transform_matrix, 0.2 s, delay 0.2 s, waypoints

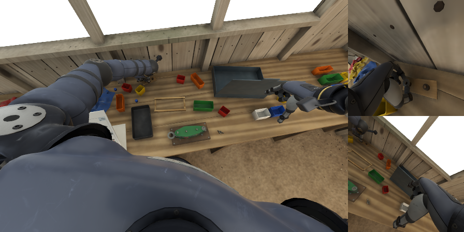R 437 -240 1182, -1 0 -100, 91 42 -1, 71, tips 15 -12 123, 16 104 124, 6 44 75, -10 40 66, -21 39 60. L 595 408 865, 0 0 -100, -18 -98 0, 9, tips 17 -29 107, 18 -62 108, 6 -44 68, -10 -40 61, -21 -39 55. Base. Head 20 66. Camera 107 20 1588, 38 14 -91, 33 -94 0
right matrix: -0.420 0.907 -0.005 0.437 0.907 0.420 -0.004 -0.240 -0.002 -0.007 -1.000 1.182; gripper: 0.071; thumb: 0.015 -0.012 0.123; index: 0.016 0.104 0.124; middle: 0.006 0.044 0.075; ring: -0.010 0.040 0.066; little: -0.021 0.039 0.060
left matrix: 0.984 -0.179 -0.003 0.595 -0.179 -0.984 0.002 0.408 -0.004 -0.001 -1.000 0.865; gripper: 0.009; thumb: 0.017 -0.029 0.107; index: 0.018 -0.062 0.108; middle: 0.006 -0.044 0.068; ring: -0.010 -0.040 0.061; little: -0.021 -0.039 0.055
base: 0.000 0.000 0.000
head: 0.340 1.150

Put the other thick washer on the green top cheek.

right matrix: -0.420 0.907 -0.005 0.437 0.907 0.420 -0.004 -0.241 -0.002 -0.006 -1.000 1.182; gripper: 0.070; index: 0.016 0.106 0.124; middle: 0.006 0.044 0.074; ring: -0.010 0.040 0.067; little: -0.021 0.039 0.059
left matrix: 0.984 -0.179 -0.003 0.590 -0.179 -0.984 0.002 0.397 -0.003 -0.002 -1.000 0.898; gripper: 0.000; thumb: 0.017 -0.032 0.105; index: 0.019 -0.057 0.106; middle: 0.006 -0.044 0.065; ring: -0.010 -0.041 0.058; little: -0.021 -0.040 0.053
head: 0.330 1.145
